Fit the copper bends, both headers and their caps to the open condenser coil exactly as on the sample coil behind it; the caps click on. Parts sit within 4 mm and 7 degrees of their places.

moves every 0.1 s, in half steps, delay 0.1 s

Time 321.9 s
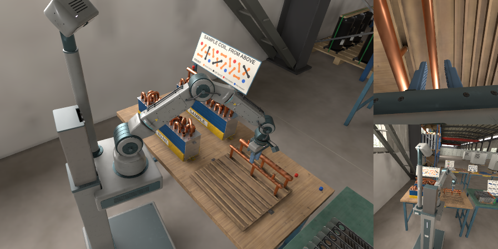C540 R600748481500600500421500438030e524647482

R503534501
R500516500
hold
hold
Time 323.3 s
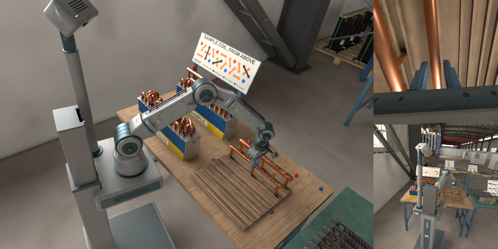C540 R601756481500600500421500438017e527651482

hold
R500498500
R500484500
R498462501
R487430506
R471410515
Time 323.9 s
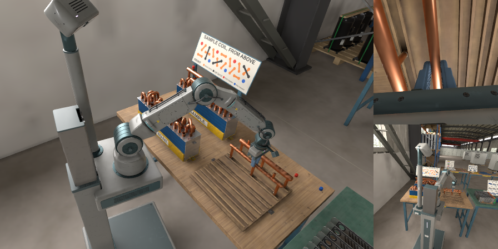C540 R601753481500600500421500438017e526649482

R447410529
R424424541
R412436549
R409440550
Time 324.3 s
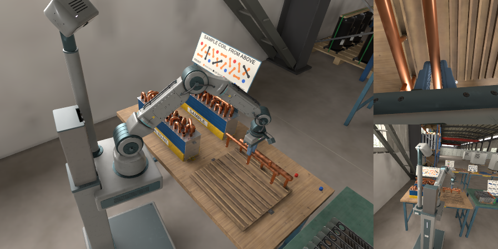C540 R592736486501600500421501438017e514636484

R409442550
R409442550
R409442550
R409442550
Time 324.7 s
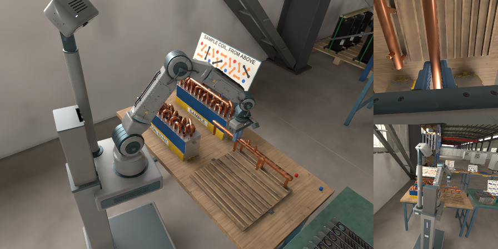C540 R573724496501600500421501438017e496623486

R409442550
R409442550
R407444551
R407444551
